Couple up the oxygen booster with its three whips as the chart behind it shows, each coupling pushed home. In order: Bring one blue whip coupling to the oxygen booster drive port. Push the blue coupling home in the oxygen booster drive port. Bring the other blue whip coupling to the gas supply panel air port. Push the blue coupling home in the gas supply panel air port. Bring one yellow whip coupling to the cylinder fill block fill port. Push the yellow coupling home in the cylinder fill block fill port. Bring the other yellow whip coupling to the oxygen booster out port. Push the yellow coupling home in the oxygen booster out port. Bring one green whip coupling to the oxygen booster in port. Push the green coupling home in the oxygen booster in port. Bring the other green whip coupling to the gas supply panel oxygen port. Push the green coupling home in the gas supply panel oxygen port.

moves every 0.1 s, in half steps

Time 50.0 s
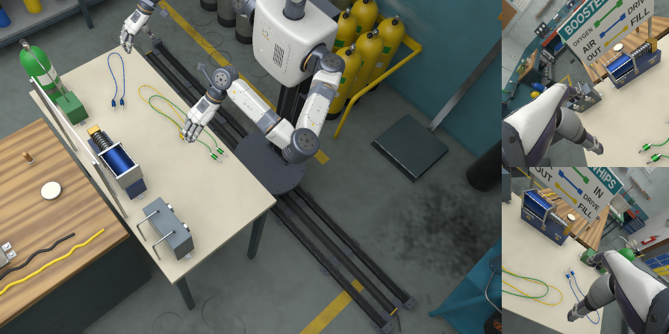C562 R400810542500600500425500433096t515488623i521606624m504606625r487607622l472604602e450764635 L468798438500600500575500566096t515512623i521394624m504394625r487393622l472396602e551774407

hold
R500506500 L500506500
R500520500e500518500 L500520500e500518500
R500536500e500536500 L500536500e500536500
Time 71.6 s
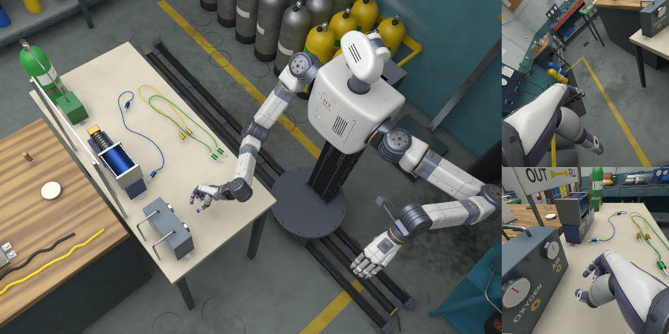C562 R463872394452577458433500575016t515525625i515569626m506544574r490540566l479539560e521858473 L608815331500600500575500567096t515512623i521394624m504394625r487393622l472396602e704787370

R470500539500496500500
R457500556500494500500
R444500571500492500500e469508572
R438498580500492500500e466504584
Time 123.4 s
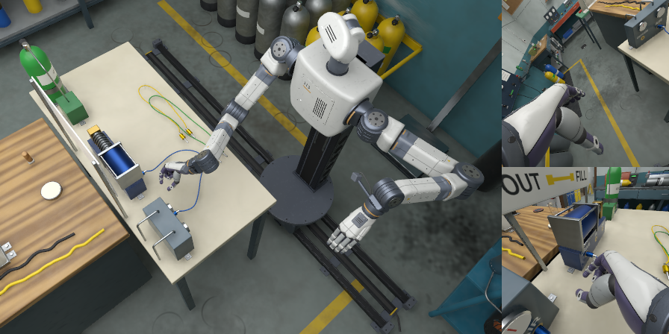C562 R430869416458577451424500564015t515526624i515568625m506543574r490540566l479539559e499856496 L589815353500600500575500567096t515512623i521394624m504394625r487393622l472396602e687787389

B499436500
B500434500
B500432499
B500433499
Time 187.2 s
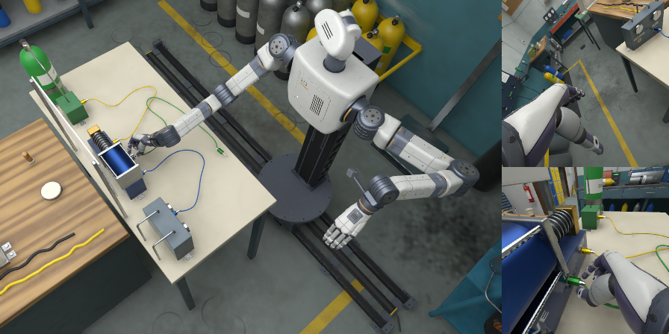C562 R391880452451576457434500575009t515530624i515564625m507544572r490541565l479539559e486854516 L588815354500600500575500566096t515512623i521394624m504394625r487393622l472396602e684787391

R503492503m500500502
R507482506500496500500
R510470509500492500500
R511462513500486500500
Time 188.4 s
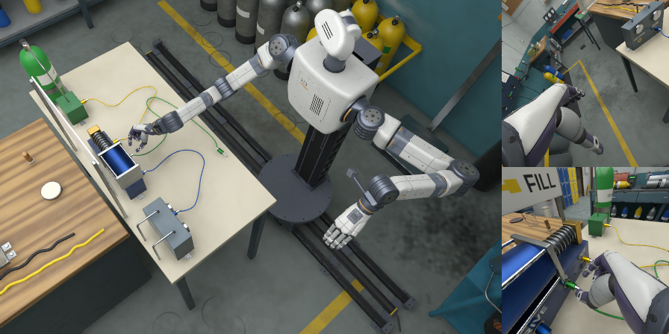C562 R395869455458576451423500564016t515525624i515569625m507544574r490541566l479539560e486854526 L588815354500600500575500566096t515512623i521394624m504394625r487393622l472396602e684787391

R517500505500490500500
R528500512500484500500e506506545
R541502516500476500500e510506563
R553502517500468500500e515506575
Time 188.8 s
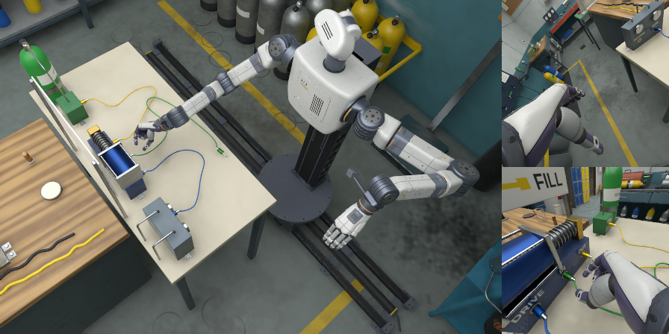C562 R403869458466577445415500552016t515525624i515569625m507544574r490541566l479539560e487856535 L588815354500600500575500566096t515512623i521394624m504394625r487393622l472396602e684787391

R561502519500464500500e518502584
R565502520500462500500
R567502521499462498500
R565502520499462498500
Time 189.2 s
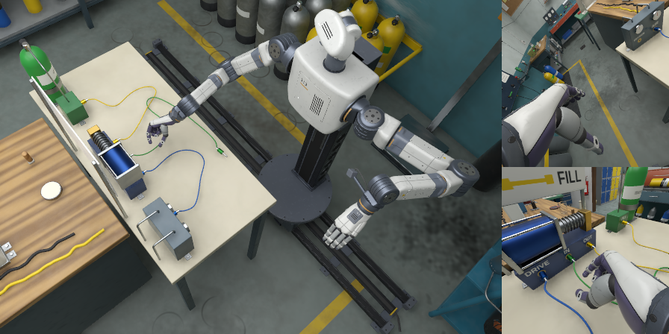C562 R418870462483577438404500527016t515525624i515569625m507544574r490541566l479539560e491855553 L588815354500600500575500566096t515512623i521394624m504394625r487393622l472396602e684788391

R564502518500462500500
R564502518500462500500
R564502518500462500500e505454578
R563502520498462499500
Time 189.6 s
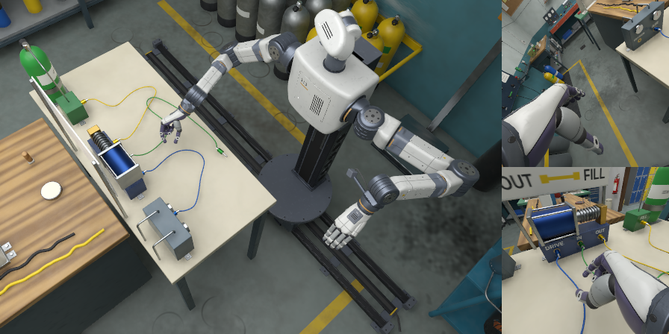C562 R433870466501577436400499498016t515525624i515569625m507544574r490541566l479539560e494848570 L588815354500600500575500566096t515512623i521394624m504394625r487393622l472396602e684788391

R563502520499462498500
R564502518501462498500
R564502518500462500500
R564502518500462500500
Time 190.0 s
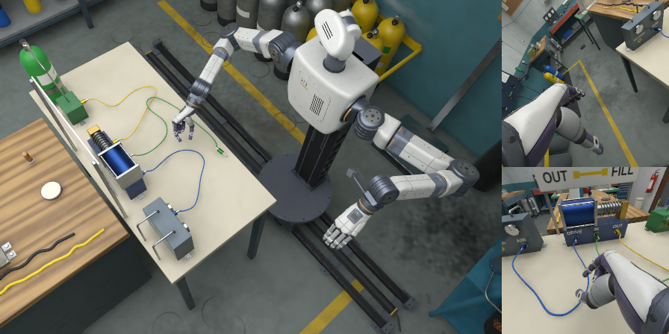C562 R446871470517577438404500474016t515525624i515569625m507544574r490541566l479539560e493835584 L588815354500600500575500566096t515512623i521394624m504394625r487393622l472396602e684788391

R564502518500462500500
R564504518501462498500
R562508515499462498500
R556512514498462499500
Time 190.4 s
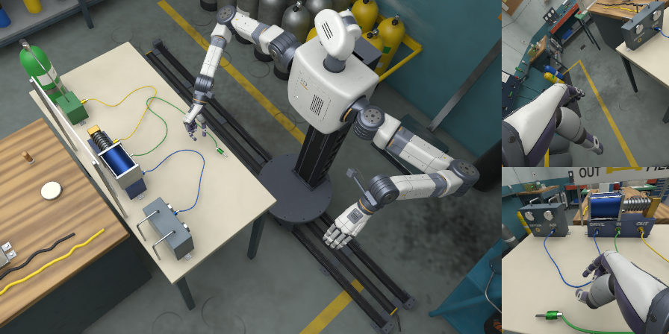C562 R463872474536576446417500444016t515525624i515569625m507544574r490541566l479539560e489817590 L588815354500600500575500566096t515512623i521394624m504394625r487393622l472396602e684788391

R550518514500464500500
R540522511500470500500
R531522509500476500500
R521518506500482500500
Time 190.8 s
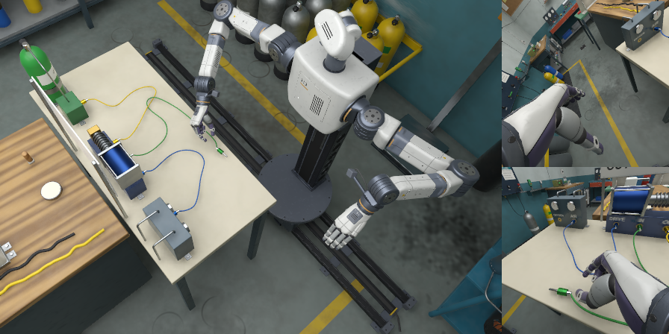C562 R471877476546577455430500428016t515525624i515569625m507544574r490541566l479539560e486810590 L588815354500600500575500566096t515512623i521394624m504394625r487393622l472396602e684788391

R514512502500488500500
R508506500
R504502501500498500500
hold
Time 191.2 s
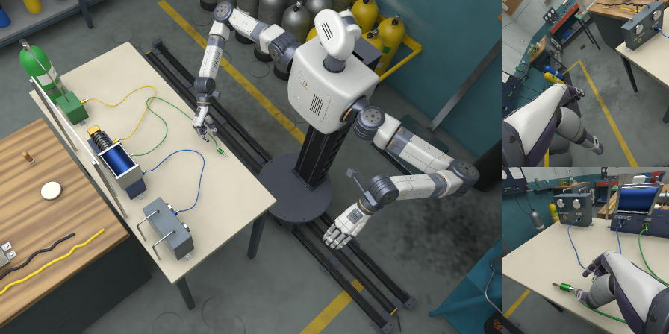C562 R473878477548576457433500426016t515525624i515569625m507544574r490541566l479539560e487811590 L588815354500600500575500566096t515512623i521394624m504394625r487393622l472396602e684788391

hold
R508506492
R517514484
R530524475
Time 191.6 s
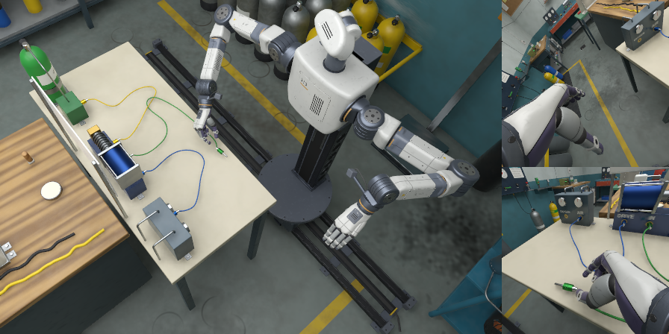C562 R476880475548576457433500426016t515525624i515569625m507544574r490541566l479539560e487814589 L588815354500600500575500566096t515512623i521394624m504394625r487393622l472396602e684788391

R538530469
R535534472501502498500
R522532481
R513530489
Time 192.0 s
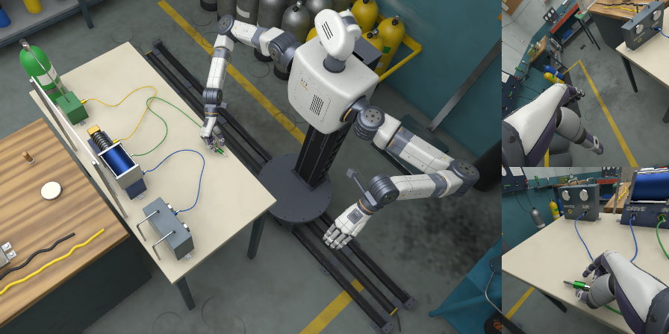C562 R482887469548576457433500426016t515525624i515569625m507544574r490541566l479539560e490826586 L588815354500600500575500566096t515512623i521394624m504394625r487393622l472396602e684788391

R507528496
R502522499
R501512498
R501506498
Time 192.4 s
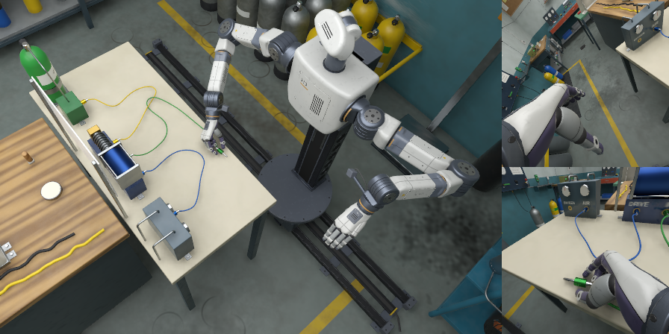C562 R483891469548576456433500426016t516525624i515568625m507544574r490541566l479539560e491830585 L588815354500600500575500566096t515512623i521394624m504394625r487393622l472396602e684788391

hold
hold
R500504500502500501500t499504500i499496500
hold
hold
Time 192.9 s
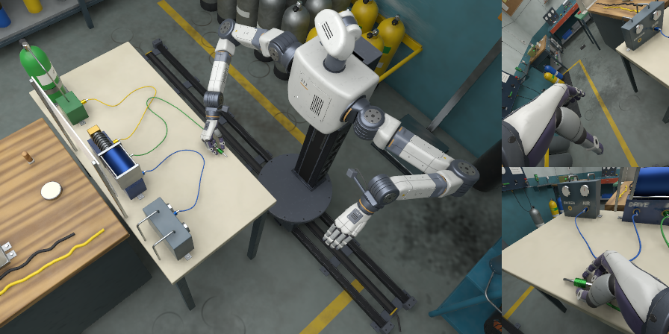C562 R483891468548576457433500426012t515528624i515567626m507544574r490541566l479539560e491830585 L588815354500600500575500566096t515512623i521394624m504394625r487393622l472396602e684787391

R501504502t499504500i500495500
Rt500504500i501494500
Ri501494500
Rt500504500i501493500
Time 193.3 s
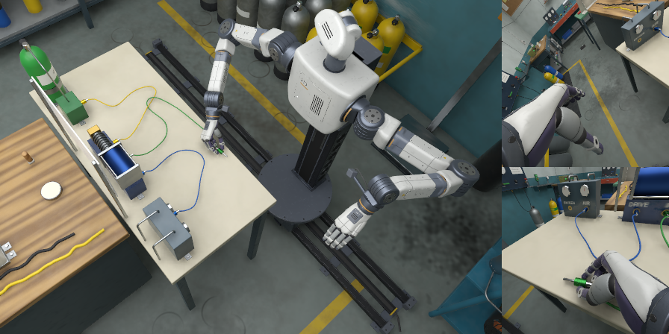C562 R483891469548577457433500426007t516531624i516562626m507544574r490541566l479539560e491830585 L588815354500600500575500566096t515512623i521394624m504394625r487393622l472396602e684788391

Ri500498499
Rt500509497i501489496m500500499r500500499l500500499
Rt501519493i503480492m500500497r500500497l501500497
Rt502527488i505473487
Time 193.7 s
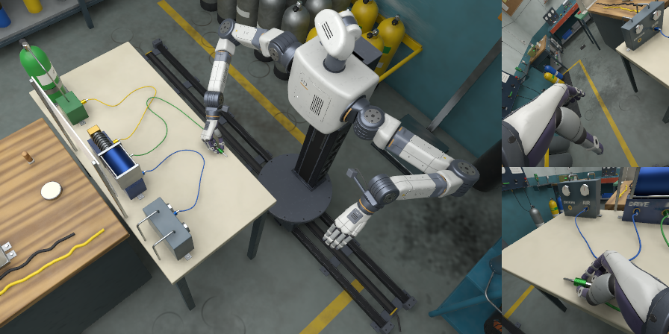C562 R483891469548577457433501426004t516532624i516560625m507544573r490541565l479539559e491830585 L588815354500600500575500566096t515512623i521394624m504394625r487393622l472396602e684788391

Ri505474488m500500497r500500497
Rm500500497r500500497l501500497
Rm500500497
Rm500500497r500500497
Rm500500497r500500497l500500498
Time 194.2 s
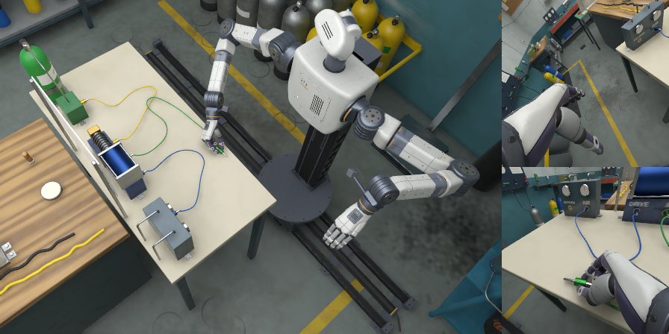C562 R483891469548577457433500426003t516533624i516559625m507544568r490540560l480539554e491830585 L588815354500600500575500566096t515512623i521394624m504394625r487393622l472396602e684788391

R500494500500504500500
R500482500500510500500m500500497r500501497l500501498
R495464495500516500500t501519494i503481493m500500497
R487452486500524500500t501511497i502488496l500501498
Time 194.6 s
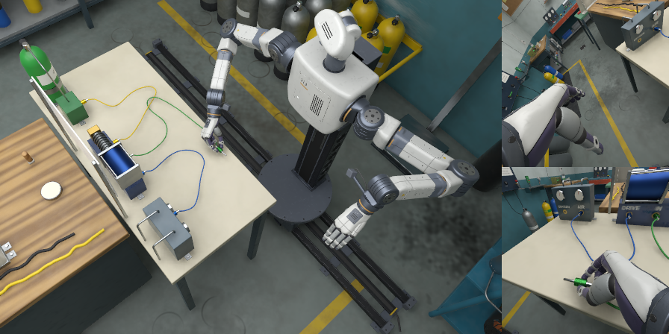C562 R482885468543577453426500433004t515533624i516560625m507544564r491541557l479540552e494831587 L588815354500600500575500566096t515512623i521394624m504394625r487393622l472396602e684788391

R475450477500532500500m500501498r499501499l500501499
R465454469500536500500t501513496i502487496
R458458465500536500500t502517494i503484494r499501499l500501500
R460460464500534500500t502519493i503481493r500502499
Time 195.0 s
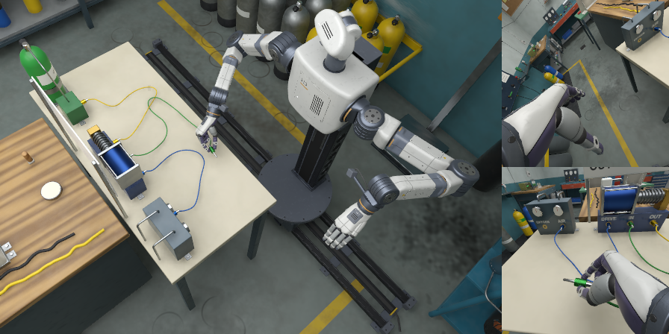C562 R473875461530576443411501455005t515532624i516560625m507545563r490542556l478541551e501844582 L588815354500600500575500566096t515512623i521394624m504394625r487393622l472396602e684788391

R472470474500526500500t503522492i504479491
R482480483500516500500t503524491i505476490
R492490492501508502500t502517495i503483494l500500499
R499498498t502512496i502488496m500500499
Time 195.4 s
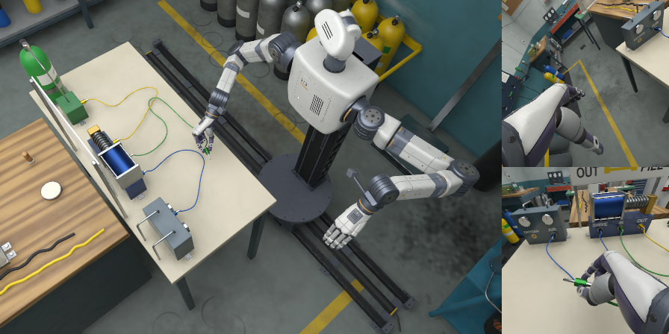C562 R470871457523577440406500465004t515533624i516559625m507545563r490543556l478542551e502852575 L588815354500600500575500566096t515512623i521394624m504394625r487393622l472396602e684788391

R500500500500500500500
hold
Ri502488496
hold
B500507500
